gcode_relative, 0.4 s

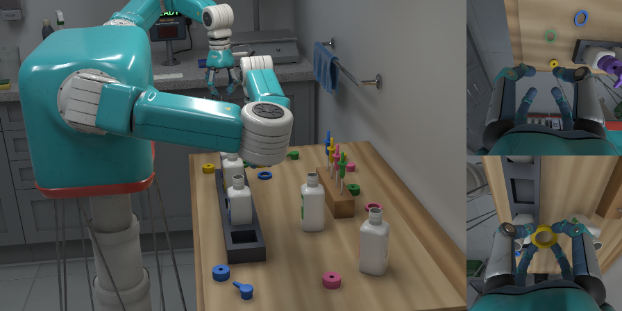R 368 -61 183, 1 0 -100, 74 -67 0, 36, tips 0 -24 122, 24 0 123, 0 25 122, -25 0 122. L 313 330 242, 1 -1 -100, 74 -67 1, 40, tips 0 26 123, 27 0 123, 0 -27 122, -26 0 123. Base. Camera 209 -1342 730, 7 92 -38, 99 -9 -5

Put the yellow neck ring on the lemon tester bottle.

T1 G91 G1 X-37.1 Y84.2 Z26.6 A0.0 B0.0 C0.0 S20.8
T1 M100 (ring) 0.0 0.0 -1.0
T2 G91 G1 X0.0 Y11.1 Z-2.6
